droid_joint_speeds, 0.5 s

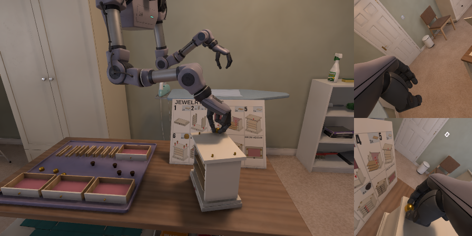R joints 3 11 94 18 -61 -11, 500 -319 1029, -1 0 -100, 98 18 -1, 9, tips 14 33 125, 22 60 126, 5 54 125, -12 43 56, -28 40 51. L joints -3 8 129 6 -83 -1, 447 299 1191, 10 6 -99, -99 8 -10, 25, tips 15 -27 124, 22 -67 125, 5 -66 125, -13 -67 122, -32 -68 110. Torso joints 734. Base. Camera 575 -1016 1329, -30 89 -35, 95 31 -2

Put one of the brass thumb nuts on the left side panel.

[0.16, -0.50, -0.41, -1.71, -0.30, 2.27, 1.00, 0.000, 0.000, 0.000, 0.000, 0.000, 0.000, 0.000, 0.000, 0.000, 0.000, 0.000, 0.000, 0.000, 0.000, 0.000, 0.00, 0.00, 0.00, 0.00, 0.00, 0.00, 0.74, 0.000, 0.000, 0.000, 0.000, 0.000, 0.000, 0.000, 0.000, 0.000, 0.000, 0.000, 0.000, 0.000, 0.000, 0.000, 0.000, 0.000, 0.000, 0.000]
